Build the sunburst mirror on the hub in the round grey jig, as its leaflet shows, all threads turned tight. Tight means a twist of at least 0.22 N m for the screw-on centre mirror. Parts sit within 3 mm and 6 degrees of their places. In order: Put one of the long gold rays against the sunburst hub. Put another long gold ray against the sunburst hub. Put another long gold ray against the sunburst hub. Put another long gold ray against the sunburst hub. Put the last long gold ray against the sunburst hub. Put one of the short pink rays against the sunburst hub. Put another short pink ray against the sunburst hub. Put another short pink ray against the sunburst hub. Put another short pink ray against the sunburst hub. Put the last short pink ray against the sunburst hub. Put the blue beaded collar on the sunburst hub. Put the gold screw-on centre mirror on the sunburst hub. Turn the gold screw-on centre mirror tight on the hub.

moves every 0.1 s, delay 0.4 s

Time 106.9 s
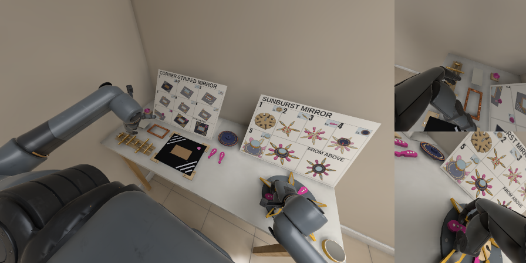C548 R577652295505600498541500591006t516529608i525559609m506545563r486542556e597606189 L434613369532570564589455506096t517513622i529394623m506393625r482393621e384574275

Rt502503499i500497499
Rt500499500i500499500
R501500500i500501500
R501498500t500498500i500502500
R500489500t500498500i500503500
R499479500t500497500i500503500
R497468502502498500500t500492501i501510500m500499504r500499504e508493503
R494462505506495499500t501495500m500500506r500498506e509491502
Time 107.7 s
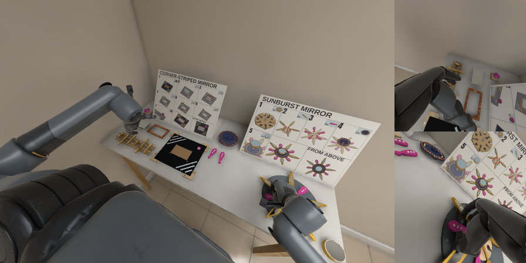C548 R577652295505600498541500591007t516528608i525559609m506545563r486542556e597606189 L434613369532570564589455506096t517513622i529394623m506393625r482393621e384574275

R488470511512490498500t501498500m500500506r500498507
R482482517518485497500t501501499m500500506r500499506
R478490519520482497500m500500505r500500504
R477494521520481496500m500500504
R476497523518481495500r500500501
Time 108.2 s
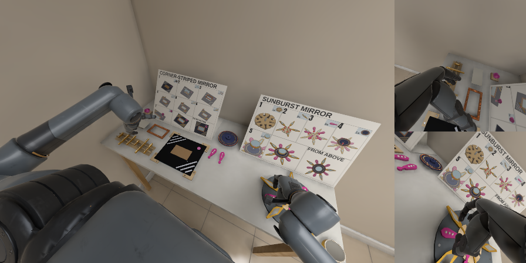C548 R575640297505600502538496592019t516521608i526568609m506544567r487541560e599604190 L434613369532570564589455506096t517513622i529394623m506393625r482393621e384574275

R475498524516480494500r500500501
R473498526513479493500m500500501
R472499529509478493500e510499528
R471500531504478493500e519490541
R471501532500478494500e523481552
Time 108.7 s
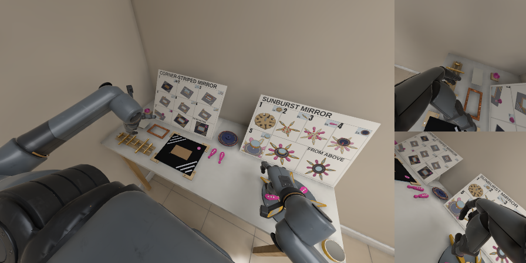C548 R563633310506591540502460592019t517522607i526571609m506544574r487540566e597605188 L434613369532570564589455506096t517513622i529394623m506393625r482393621e384574275

R472502531494479494500
R473503530489479495500
R475503529485479496500
R478504527483481497500
R482504524483484498500
